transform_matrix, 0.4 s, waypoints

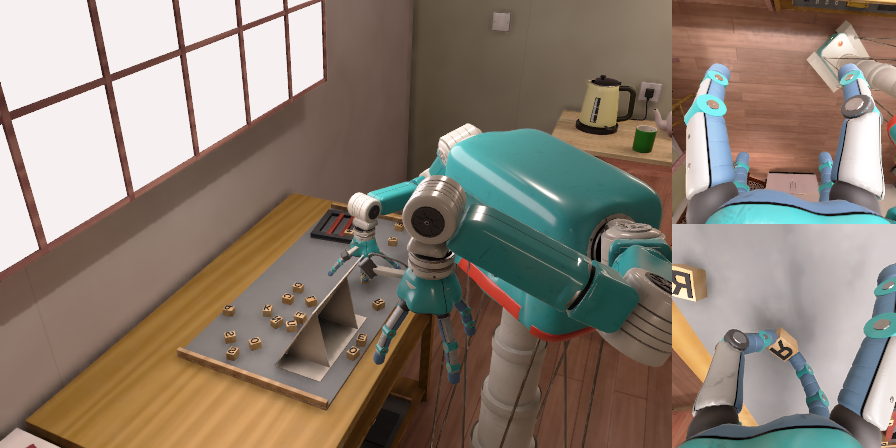R 211 -423 48, 0 0 -100, -27 -96 0, 22, tips 0 -19 123, 96 0 108, 0 17 124, -96 0 108. L 464 318 462, 0 0 -100, 0 -100 0, 126, tips 0 73 123, 73 0 123, 0 -73 123, -73 0 123. Base. Camera 835 902 1043, -33 -81 -49, -92 39 -2
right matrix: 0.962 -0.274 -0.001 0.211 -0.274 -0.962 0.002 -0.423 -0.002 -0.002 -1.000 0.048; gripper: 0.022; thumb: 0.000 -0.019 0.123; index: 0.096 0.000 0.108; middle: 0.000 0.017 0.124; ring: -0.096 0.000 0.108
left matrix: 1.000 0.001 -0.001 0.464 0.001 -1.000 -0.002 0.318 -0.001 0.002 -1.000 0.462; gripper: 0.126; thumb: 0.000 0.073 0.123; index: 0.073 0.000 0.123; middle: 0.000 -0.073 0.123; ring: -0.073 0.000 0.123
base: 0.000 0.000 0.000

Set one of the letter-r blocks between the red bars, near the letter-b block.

right matrix: 0.995 -0.097 -0.017 0.197 -0.097 -0.995 0.022 -0.482 -0.019 -0.020 -1.000 0.068; gripper: 0.008; thumb: 0.000 -0.013 0.121; index: 0.098 0.000 0.106; middle: 0.000 0.008 0.120; ring: -0.098 0.000 0.106
left matrix: 1.000 0.000 -0.001 0.463 0.000 -1.000 0.000 0.319 -0.001 0.000 -1.000 0.462
